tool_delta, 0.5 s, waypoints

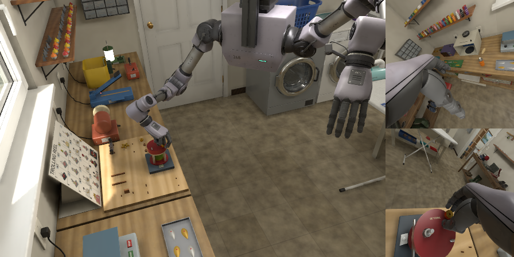R -219 971 1219, 0 100 0, 94 0 -33, 29, tips 15 25 124, 22 68 125, 5 68 125, -11 40 66, -27 37 59. L 347 492 682, 0 100 0, 48 0 88, 96, tips 15 12 123, 26 -105 124, 5 -106 125, -16 -106 122, -40 -102 103. Base. Camera 1127, -4 59 81, 100 7 0

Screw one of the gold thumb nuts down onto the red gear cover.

R498500500500500504486t500508500i500492500m500494500r500500499l500500499 B500500500
